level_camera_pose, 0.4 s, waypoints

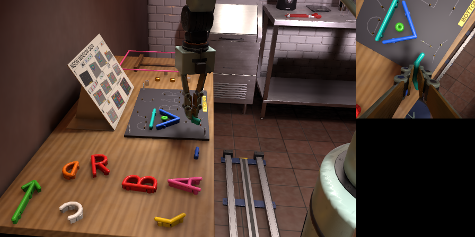R 62 589 1126, -1 100 -2, 94 2 34, 11. Base. Camera 694, 1 48 88, 100 -2 0
R516647532499600498594502534011 B500500500

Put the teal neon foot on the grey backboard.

R526653551500600500600500496000
